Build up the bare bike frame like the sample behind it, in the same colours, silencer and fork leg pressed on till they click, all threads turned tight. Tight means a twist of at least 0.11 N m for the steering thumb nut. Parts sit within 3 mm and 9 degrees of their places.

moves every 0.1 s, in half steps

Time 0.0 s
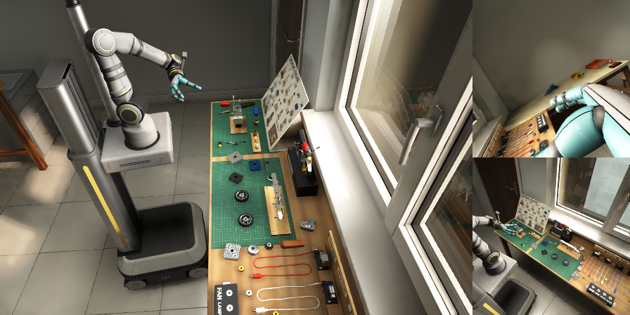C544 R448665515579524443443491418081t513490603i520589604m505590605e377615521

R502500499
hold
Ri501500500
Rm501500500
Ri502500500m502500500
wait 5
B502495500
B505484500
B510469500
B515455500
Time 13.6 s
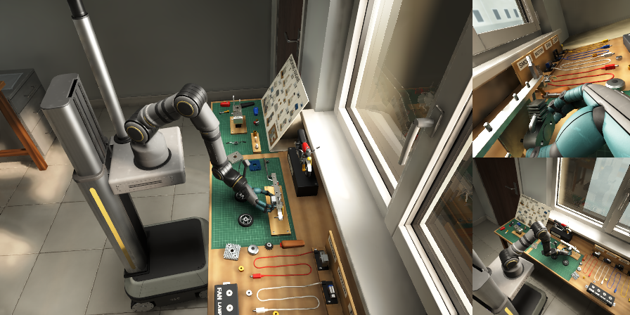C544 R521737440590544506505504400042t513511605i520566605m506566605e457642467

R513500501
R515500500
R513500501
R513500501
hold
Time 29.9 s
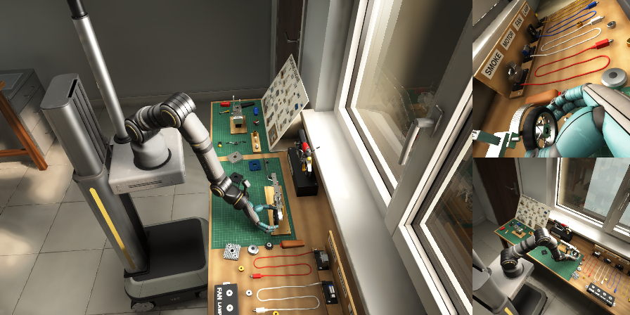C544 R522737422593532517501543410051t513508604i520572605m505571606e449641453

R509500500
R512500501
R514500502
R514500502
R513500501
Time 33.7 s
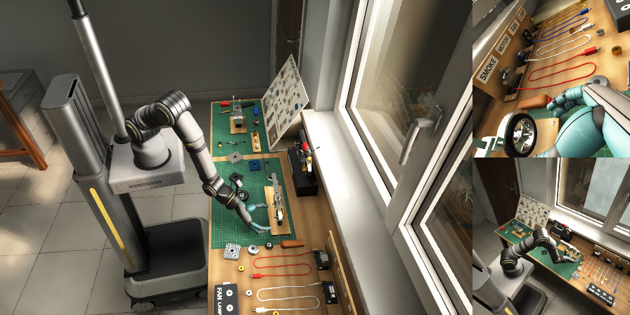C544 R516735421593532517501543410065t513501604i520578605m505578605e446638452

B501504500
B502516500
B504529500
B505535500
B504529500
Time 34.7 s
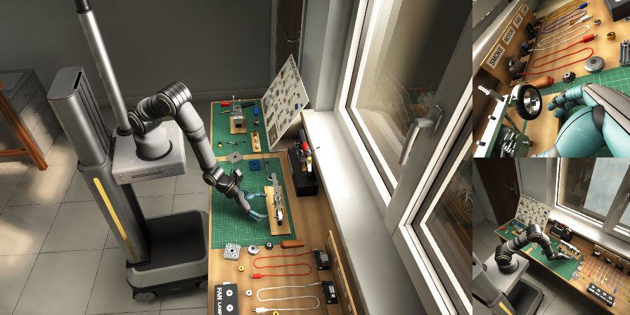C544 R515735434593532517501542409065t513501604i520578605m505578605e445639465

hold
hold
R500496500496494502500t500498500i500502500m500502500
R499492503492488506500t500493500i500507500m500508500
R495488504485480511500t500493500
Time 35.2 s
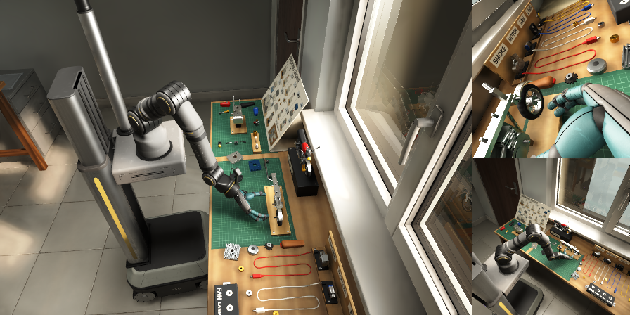C544 R515735434592534519504541409069t513499604i520580605m505580605e445638465

R492488508480474513500i500505500
R490488511472464517500m500502500
R487488515465456520500t500499500
R483488521456446524500
R479490527450440526500
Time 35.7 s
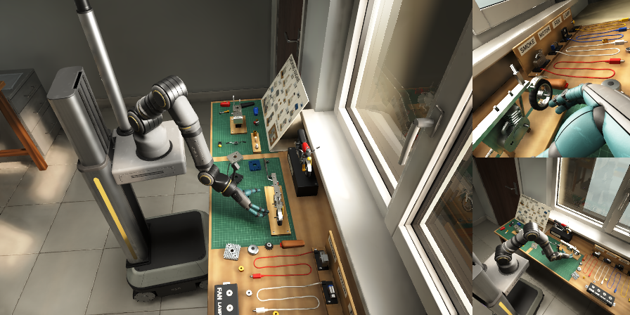C544 R511733438577554534529519406080t513493604i520585605m505586605e442634467

R477492532448434525500
R477492532446434526500
R477494532445432524500
R476496535444432522500
R474498535445432520500
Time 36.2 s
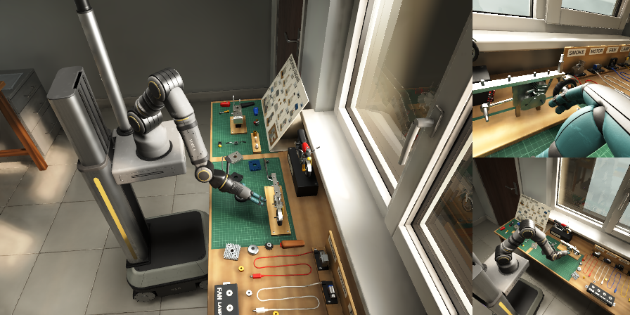C544 R505732445546581538570493429080t513493604i520585605m505586605e439630471

R475498537445432520500
R475500537444434518500
R477502536444432518500
R475504537444432516500
R475504537444432516500
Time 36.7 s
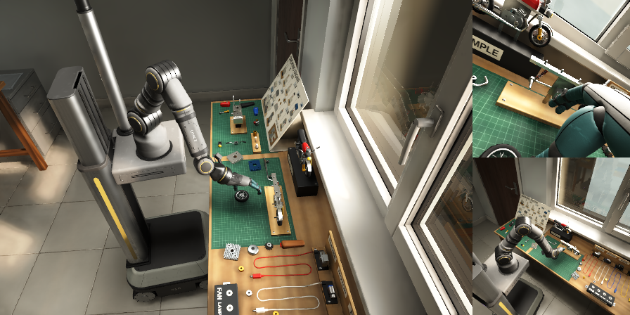C544 R499733452520597516596484478080t513493604i520585605m505586605e437626476

R475506537445432513500
R475508537447432513500
R478512534448434512500
R480514529452438510500
R485514522459448507500
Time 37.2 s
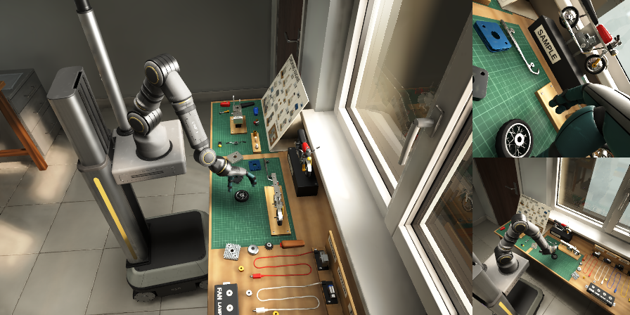C544 R493736458511598484595494530080t513493604i520585605m505586605e436623482

R491514515469460505500
R495512509482476504500
hold
hold
hold
hold
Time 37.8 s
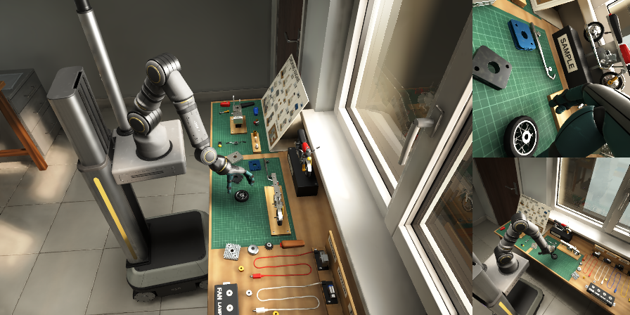C544 R492737460512596475590500544080t513493604i520585605m505586605e437623483

R503508497t500506500i500494500m500495500
R505518496
R504530494m500495500
R504536494t500507501i500497500m500496500
R504536494t500501500i500500501m500498500
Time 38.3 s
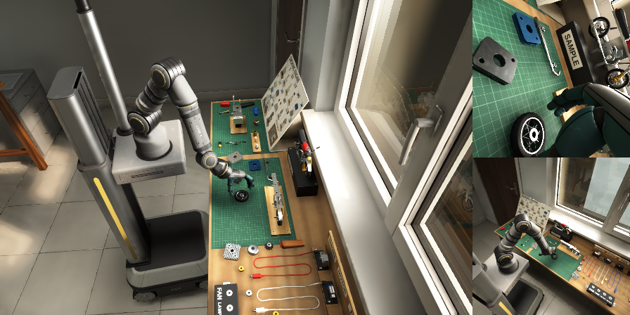C544 R493742459512596476590500544066t513501605i520579605m505580605e440626481

R505534496i500501500
R503528497t500498500i500501500
R504522498
R502514499t500499500
hold
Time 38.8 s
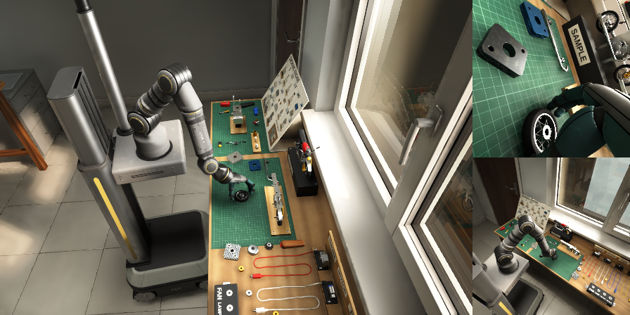C544 R494747458512596476590500544068t513499605i520579605m505579605e445630479

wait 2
Rt500505500i500495500m500495500
hold
Rt500505500m500495500
Rt500505500i500494500m500495500
Rt500505500i500494500m500495500
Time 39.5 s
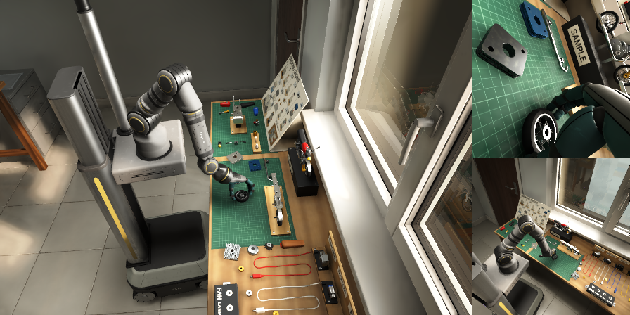C544 R494747458512596476590500544059t513504604i520577605m505574605e445630479

Rt500505500i500494500m500495500
Rt499500500i500494500m501500500
Rt500499500i500494500
Ri500494500
Rt500501500i500499500
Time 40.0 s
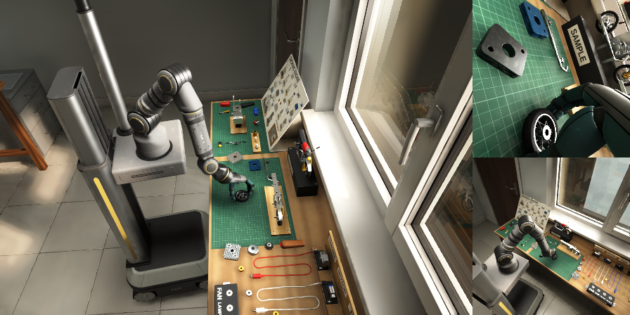C544 R494747458512596476590499544055t513505604i519572605m506572605e445630479

Rt500509500i500496501m499496500
Rt501518499i500492500m499492499
Rt501523497i500489499m499490498
Ri500488499m500490498
Rt501521497i500487499m500488498
hold
Ri499487499
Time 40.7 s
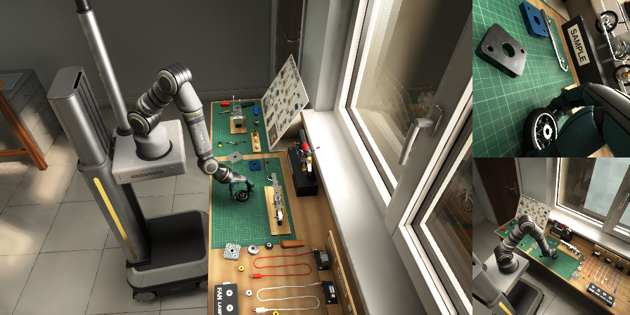C544 R494747458512596476590499544051t513508605i520571605m505571605e445630479

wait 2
R499488498
R499474498
R501470497508510499500
R504474498518520496500
R507482497532534493500
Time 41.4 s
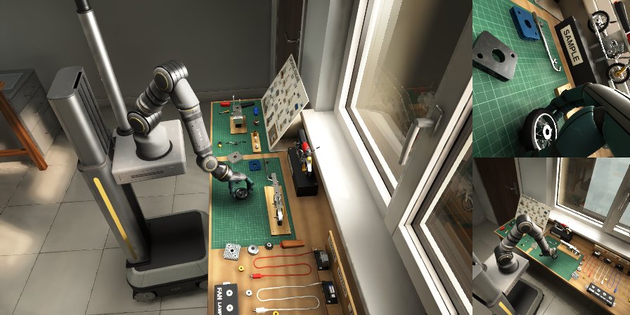C544 R493743458512597479592497539051t513508605i520571605m505571605e442627480

R509484496539544489500
R511486495549556487500
R511486495554562485500
R513488494560566482500
R513490494560566482500
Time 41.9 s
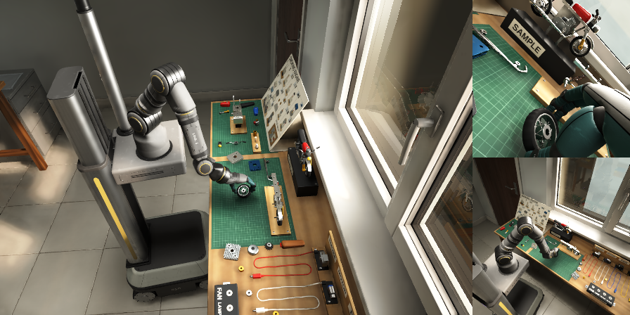C544 R496740458519598508598481496051t513508605i520571605m505571605e440628475

R515492494562566482500
R515494495562564482500
R515496495562564482500
R516496497561564480500
R519496498560564478500
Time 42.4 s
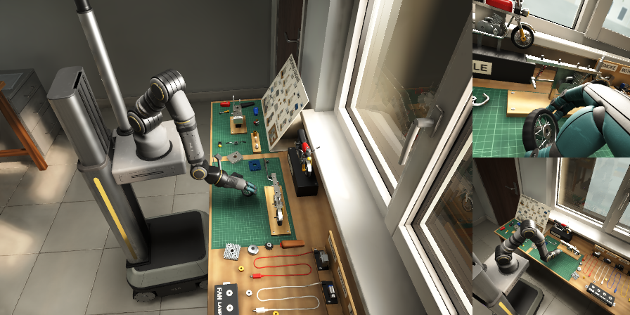C544 R500739458543583536580483443051t513508605i520571605m505571605e441631470

R520496500559566476500
R521498502559564476500t500521497m500489498
R523500503559564474500
R528500503558564472500
R531502506555564471500
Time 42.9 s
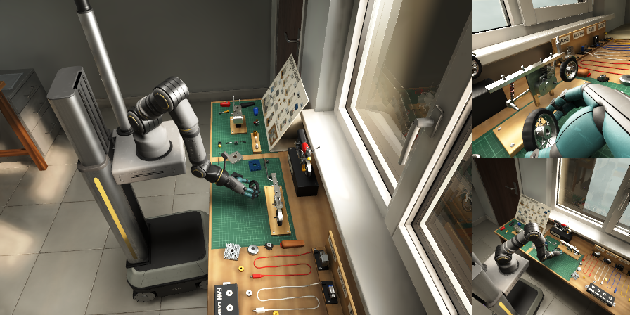C544 R506737458575554538542506410051t512508604i520571605m505571605e444636466

R536502506553562470500
R538502507546558471500
R540502506537546475500
R537500505527534482500
R528500503517520488500
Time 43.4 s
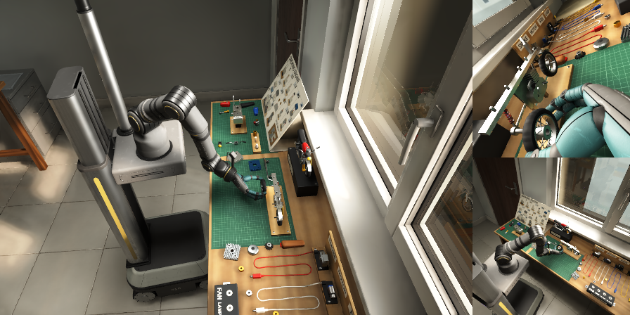C544 R514737459594528518509532406051t512508604i520571605m505571605e449643464

hold
R504500500502504499500
hold
hold
hold
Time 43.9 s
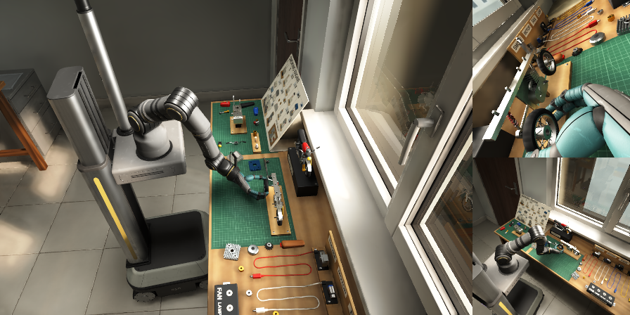C544 R516737459596525515505535406051t512508604i520571605m505571605e450644464

R503498501500502504500
R507496501500504509500
R512496501
R513496501
R513500501499500503500
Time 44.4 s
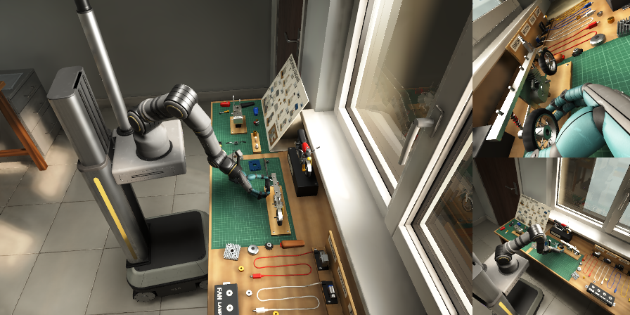C544 R518736459595529513502535406051t512508604i520571605m505571605e450643466

R513500501
R510500498
R507500497
R504498498
R503496501
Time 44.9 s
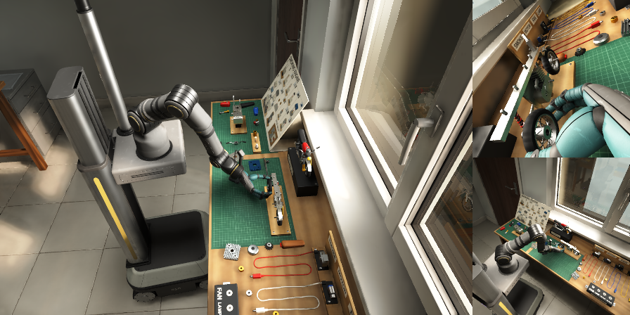C544 R519736459595529513502534406051t512508604i520570605m505571605e450643466

R502496504
R501500506
R502504504
R501506502t503521497i498488499m501489498
R502504499
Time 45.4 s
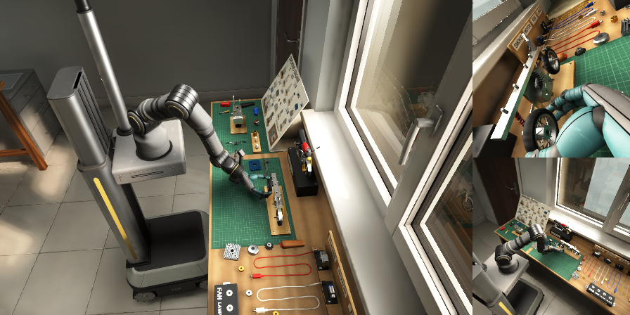C544 R519736459595529513502534406051t512508604i520571605m506571605e450643466

R503500497
R505498498
R506498499
R505498502
hold
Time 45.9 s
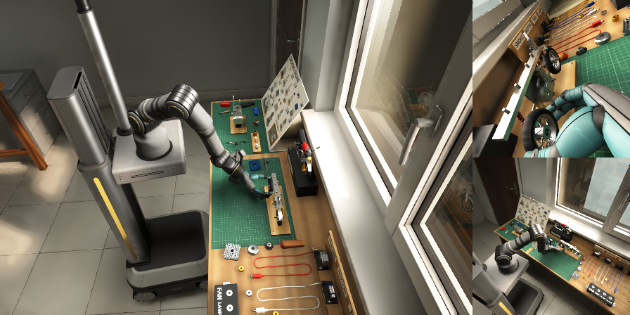C544 R520737459595529513502534406051t513507604i519570605m506570605e451643467

hold
hold
R504498500
R507498501
R512500501
R514500502
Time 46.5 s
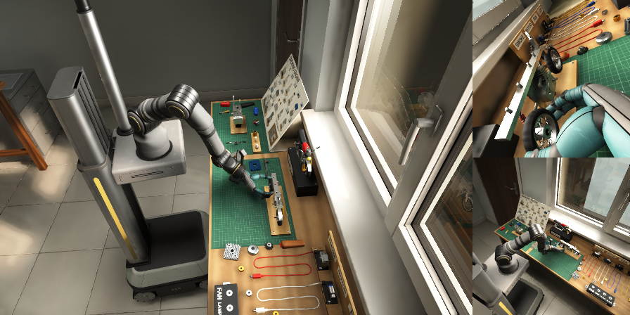C544 R521736459595529513502534406051t513508604i519571605m506570605e451643467

R516500502
R513498501
hold
hold
hold
R503500501t501516499i499491500m500492499
